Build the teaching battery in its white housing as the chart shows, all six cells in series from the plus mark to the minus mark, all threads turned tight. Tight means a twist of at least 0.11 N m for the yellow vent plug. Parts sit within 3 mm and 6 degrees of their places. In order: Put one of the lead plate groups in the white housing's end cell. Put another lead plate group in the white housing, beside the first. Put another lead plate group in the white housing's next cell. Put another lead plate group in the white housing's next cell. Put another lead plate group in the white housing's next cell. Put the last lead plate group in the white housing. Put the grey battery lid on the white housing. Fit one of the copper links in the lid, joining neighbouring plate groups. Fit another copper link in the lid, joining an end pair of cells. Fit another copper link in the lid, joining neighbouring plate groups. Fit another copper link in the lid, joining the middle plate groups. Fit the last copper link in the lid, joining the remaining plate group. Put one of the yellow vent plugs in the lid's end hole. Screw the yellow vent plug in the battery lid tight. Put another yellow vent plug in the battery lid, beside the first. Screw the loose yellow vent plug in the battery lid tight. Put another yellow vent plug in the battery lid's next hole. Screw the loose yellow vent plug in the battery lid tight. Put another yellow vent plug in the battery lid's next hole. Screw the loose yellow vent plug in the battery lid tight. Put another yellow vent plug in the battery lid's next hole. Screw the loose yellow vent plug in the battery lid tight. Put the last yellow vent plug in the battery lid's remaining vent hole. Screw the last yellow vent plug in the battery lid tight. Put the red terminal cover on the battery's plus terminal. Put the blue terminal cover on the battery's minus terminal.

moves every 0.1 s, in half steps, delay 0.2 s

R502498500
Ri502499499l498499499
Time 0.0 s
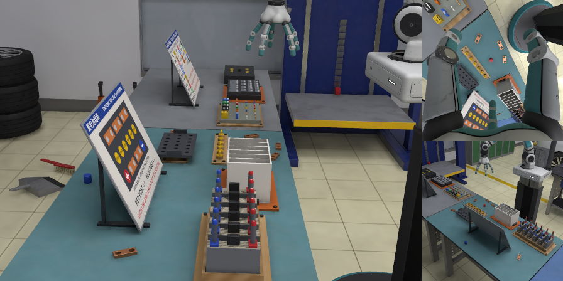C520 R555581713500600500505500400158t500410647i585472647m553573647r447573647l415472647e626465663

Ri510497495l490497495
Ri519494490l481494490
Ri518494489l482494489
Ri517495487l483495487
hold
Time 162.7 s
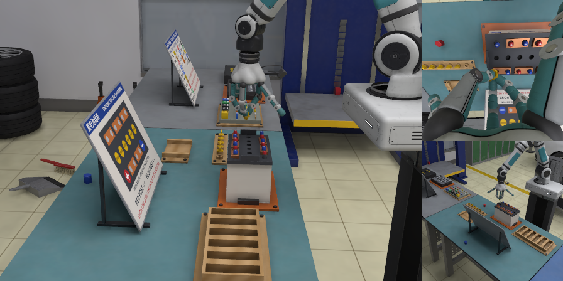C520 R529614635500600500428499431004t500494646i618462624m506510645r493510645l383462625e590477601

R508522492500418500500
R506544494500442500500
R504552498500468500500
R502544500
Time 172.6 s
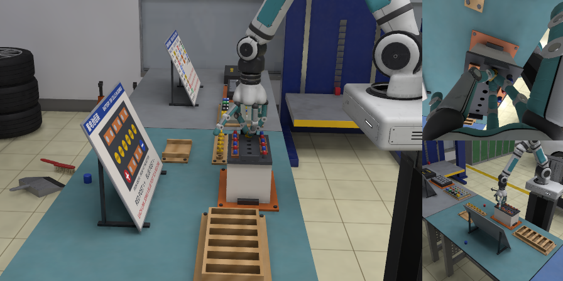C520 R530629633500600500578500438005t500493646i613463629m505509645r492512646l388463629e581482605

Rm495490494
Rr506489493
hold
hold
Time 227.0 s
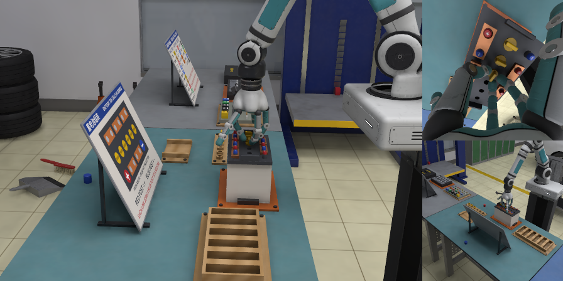C520 R530629616500600500587500450013t500487646i613463629m508511646r490513647l387463629e581480598

Rt500516492m494491495
Rt500517492m494491494
Rt500518490
Rm494490493
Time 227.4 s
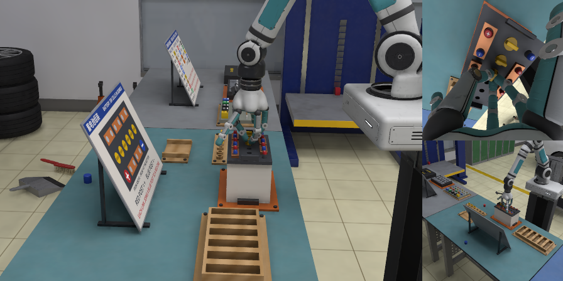C520 R529629616500600500587500450006t500493646i613463629m505509645r492513647l387463629e581480598

Rm494489493r506489493
hold
hold
R504500500498544500500
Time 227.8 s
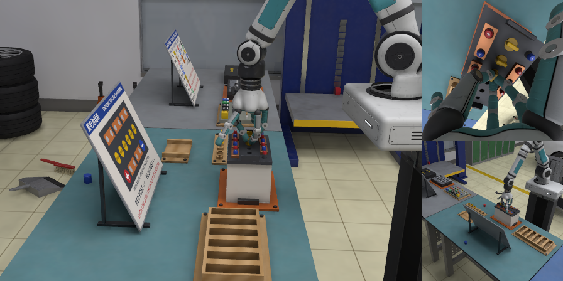C520 R529629616500600500587500450006t500494646i613463629m505509645r491513647l387463629e581480598

R504500502498588500500
R504500502500606500500
R504500500500608500500
R504500500500606500500
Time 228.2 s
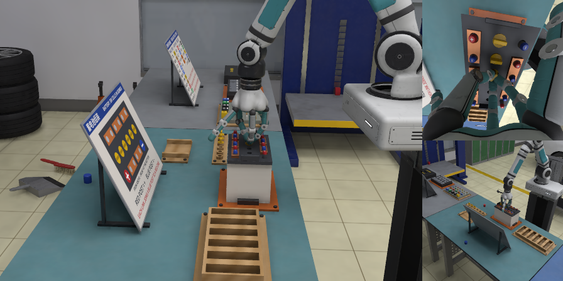C520 R529629616500600500550500413006t500494646i613463629m505510645r491513647l387463629e581480598

R504500500500604500500
R504500500500602500500
R504500498500602500500
R502500498500602500500
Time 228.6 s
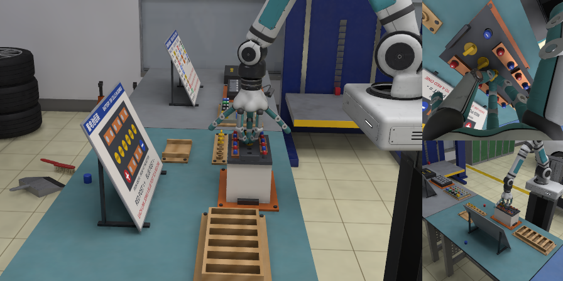C520 R530629616500600500474500404006t500494646i613463629m505510645r491513647l387463629e581480598

R502500498500602500500
R502500500500602500500
R502500500500602500500
R500500498500602500500
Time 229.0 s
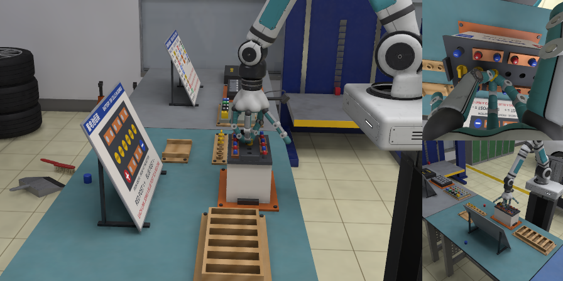C520 R530629616500600500414500449006t500494646i613463629m505510645r491513647l387463629e581480598

R500500498500602502500
R500500500500600502500
R500500500500600500500
R500500500500602500500
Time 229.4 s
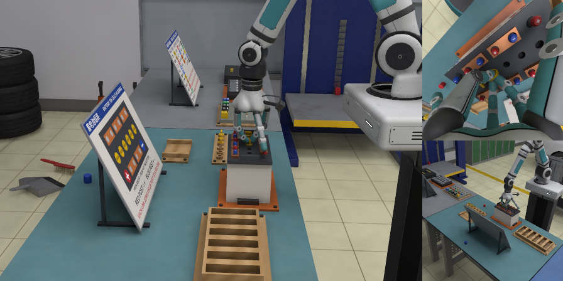C520 R530629616500600500403500524006t500494646i613463629m505510645r491513647l387463629e581480598

R500500500500602502500
R500500502500602502500
R500500502500602500500
R500500502500602500500
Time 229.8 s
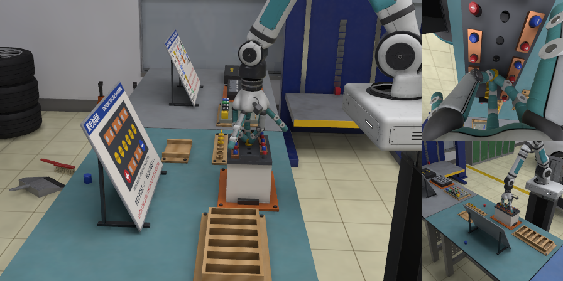C520 R530629616500600500447500585006t500494646i613463629m505510645r491513647l387463629e581480597

R500502502500602500500
R500502502500602500500
R502500502500602502500
R502500502500602502500
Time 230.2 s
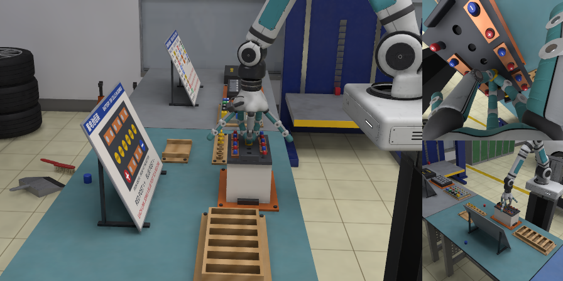C520 R530629616500600500522500598006t500494646i613463629m505510645r491513647l387463629e580480598

R502502502500602500500
R502502504500602500500
R504500504500602500500
R504500502500602500500
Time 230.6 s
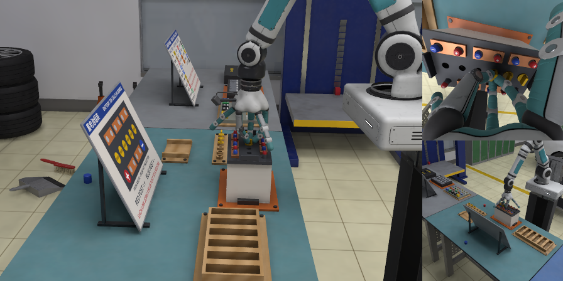C520 R529629616500600500584500555006t500494646i613463629m505510645r491513647l387463629e580480598

R504502502500600500500
R504502502500582500500
R504500502500542500500
hold
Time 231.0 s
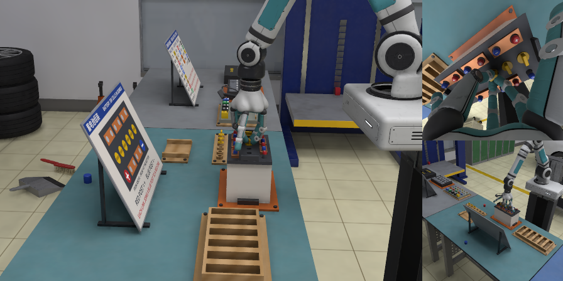C520 R529629616500600500599500487006t500494646i613463629m505510645r491513647l387463629e580481598

hold
Rt500513492m496491495r505491495
Rt500505497m498496498r502497498
R504498500t500499500m500501500r500501500
hold
Rm501501500r500501500
Rt500500499r499501500
R504492502t500498500m502502500r498502500
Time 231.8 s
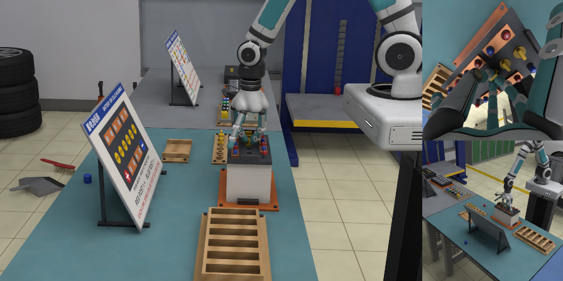C520 R529629616500600500598500482010t500492647i613463629m505511646r490515648l387463629e581480598

R504484502500494500500t500492499m504504500r497504499
R502482500500458500500t500490499m504504500r498502499
R502486500500418500500t500493500m503502501r499500500
R502492500500398500500t500498501r501498500
R502496500500396500500
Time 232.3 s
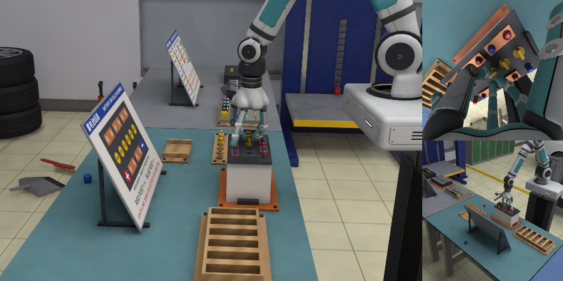C520 R529627616500600500600500504021t500483646i613463629m509515646r488517647l387463629e583479597

R502498500500396500500r502498500
R502500502500396500500
R502500502500398500500
R502498502500398500500
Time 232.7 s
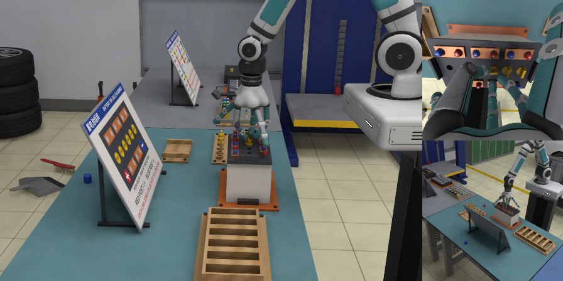C520 R530626616500600501567500574020t500482647i613463629m510515646r489515647l387463629e583479597

R502498500500396500500
R502498500500396500500
R502500500500396498500
R502500500500396498500
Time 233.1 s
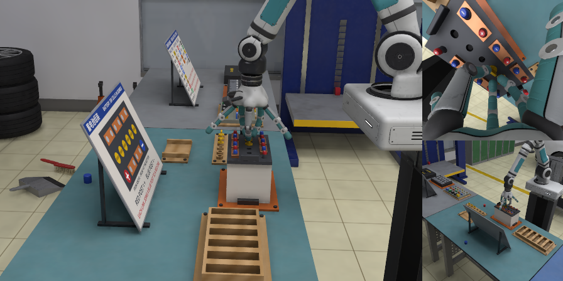C520 R530626616500600500495500600020t500483647i613463629m510515646r490515647l387463629e584479597

R502498500500396500500
R502498502500398500500
R502498502500398500500
R502500500498396500500
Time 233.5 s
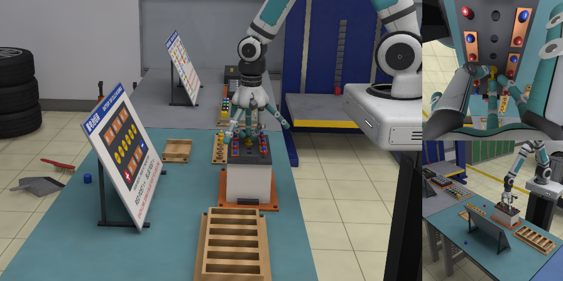C520 R530626616500600500426500567020t500483647i613463629m510515646r490515647l387463629e583479597

R502504500500396500500
R502508500500404500500
R502514500500440500500
R502516502
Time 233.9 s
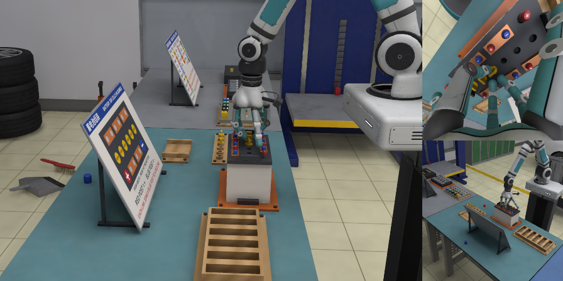C520 R530627616500600500400500496020t500483647i613463629m510515646r490515647l387463629e583479597

R502510502500498500500
R502502500500500500500
hold
hold
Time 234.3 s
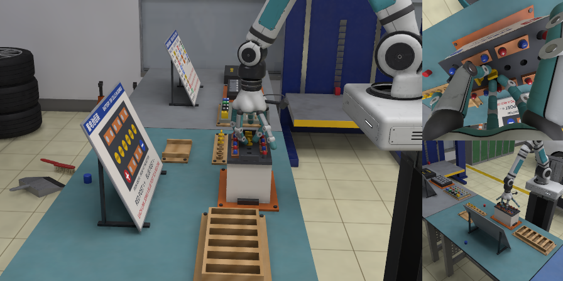C520 R530629616500600500402500478020t500483647i613463629m510515646r490515647l387463629e580481598

Rt500510499m497494500r504494500
Rt500515495m495492497r506491496
Rt500517493m494491495r507490494
Rt500516491m492489493r508489493
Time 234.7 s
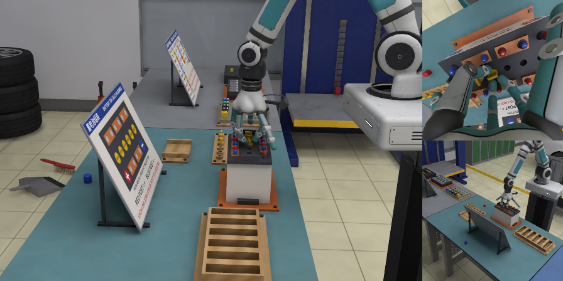C520 R530630616500600500402500478012t500488647i613463629m509512647r491512647l387463629e581480598

Rt500518489m492489492r508489492
Rt500519489m493488492
Rt500519488r507489491
hold
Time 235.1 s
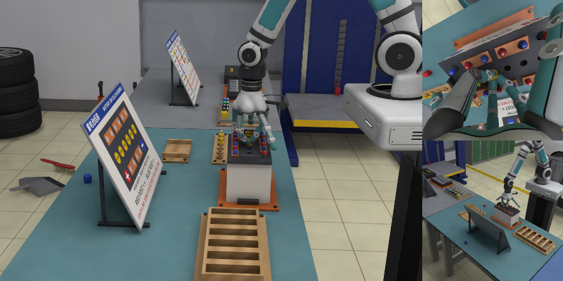C520 R530630616500600500402500478005t500493645i613463629m507511646r494509645l387463629e580481598

Rr507488491
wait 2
R502498502500544500500
R502498500500588500500
R502498500500604500500
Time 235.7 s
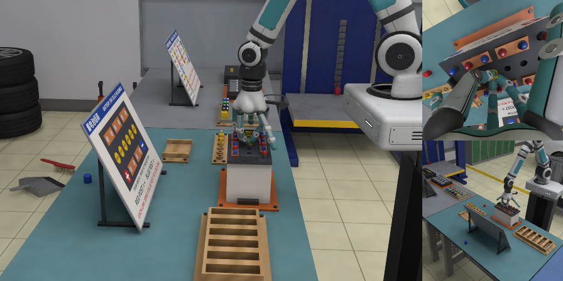C520 R530630616500600500402500483005t500494646i613463629m507511646r494510645l387463629e581481598

R502498500500606502500
R502498500500606502500
R500498500500606500500
R500498500500606500500
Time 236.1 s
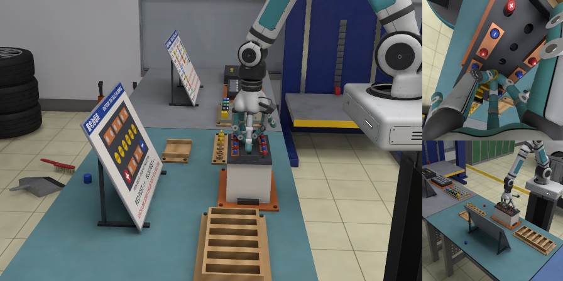C520 R530630616500600500418500557005t500494646i613463629m509510646r496511645l387463629e581480598

R502498502500606500500
R502498502500604500500
R502498502500604500500
R500498502500606502500
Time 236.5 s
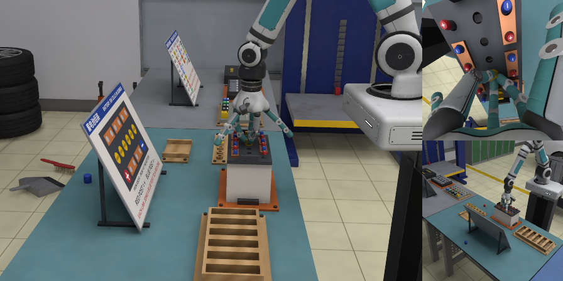C520 R530630616500600500484500599005t500494646i613463629m509509646r497511645l387463629e580481598

R500498502500606502500
R500498504500606500500
R500498504500598500500
R502498506500562500500m489494493r498483493
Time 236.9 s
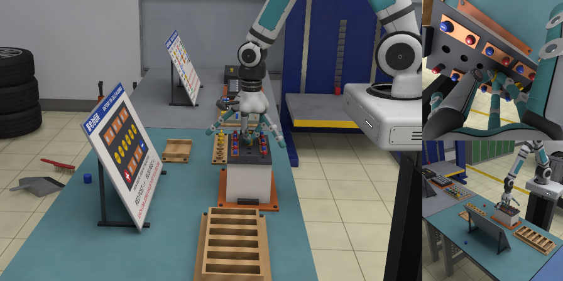C520 R530630615500600500559500581006t500494645i613463629m511506645r501514644l387463629e580481598

hold
R502498504502504500500t500517489m488495494r495483494
Rm488496494
Rt500516489
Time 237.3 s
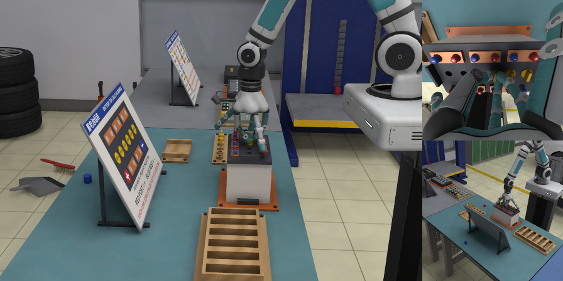C520 R529630615500600500585500553007t500495645i613463629m512505645r504515644l387463629e580481598

Rt500512492m493496496r499489495
R502496506t500504498m497499499r499496499
Rt500499500m501500500r499500500
R502496506m500501500r498500500
Rt500500499m500501500r498500500
Rt500500499m499502500r498500500
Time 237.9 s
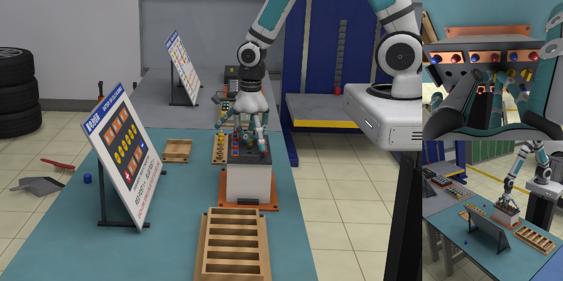C520 R530630615500600500585499553010t500493646i613463629m514505645r505516644l387463629e580481598

R500494504t500498499m501503500r497502500
R500476504t500492499m501507500r492504501
R498456508500496502500t500490499m499507501r486502502
R497448526500482500500t500491499m498506501r488499502
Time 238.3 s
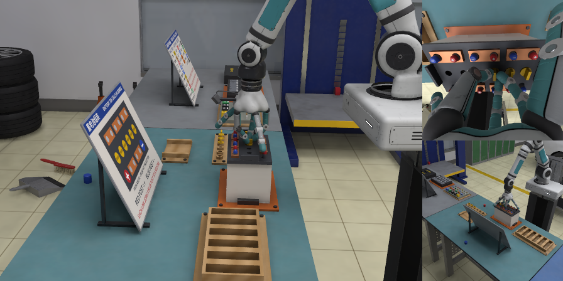C520 R530629615501600500585499553014t500489646i613463629m514507645r503518644l387463629e582480597

R495452548500466500500t500497501m497503501r493497502
R488472574500446500500r498496501
R483492594500430500500t500502501
R481506603500422498500m499500500
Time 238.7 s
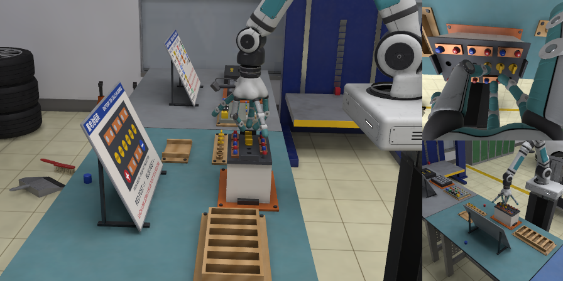C520 R528619623500600500574500568023t500481646i613463629m512514646r489517647l387463629e587478599

R481512605500418500500
R483520604500416500500
R483526602502414500500
R483536600502414500500
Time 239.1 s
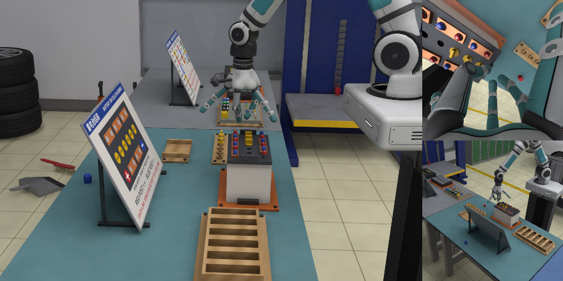C520 R524621645500600499523501597020t500482646i613463629m511515646r490515647l387463629e581484610

R483544598502414502500
R483552598502414502500
R483556596502414500500
R483558592502414500500
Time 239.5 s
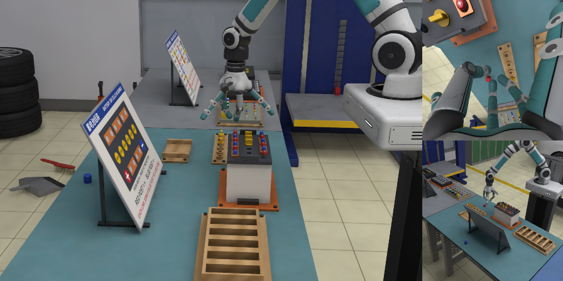C520 R519629667500600500459500591020t500482646i613463629m511514646r490515647l387463629e573495624

R483558592502414502500
R483556590502418502500
R485554584502422500500
R488544568502434500500
